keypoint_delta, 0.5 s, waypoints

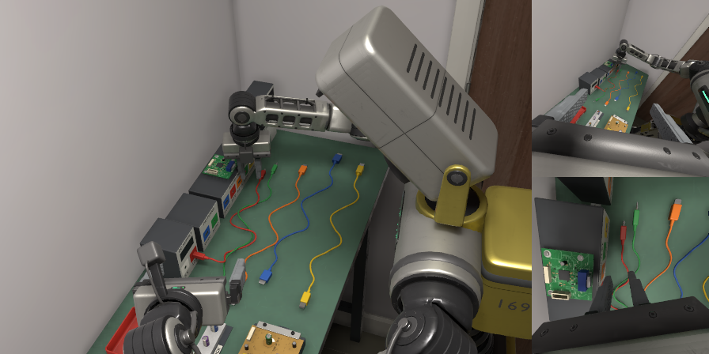R -95 995 1153, 2 100 8, 100 -2 -2, 28. L -134 671 572, 9 43 90, 100 -8 -6, 110. Base. Camera 1071, -4 66 75, 100 6 0

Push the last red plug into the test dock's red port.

R524514561509499515505499489 L500500500
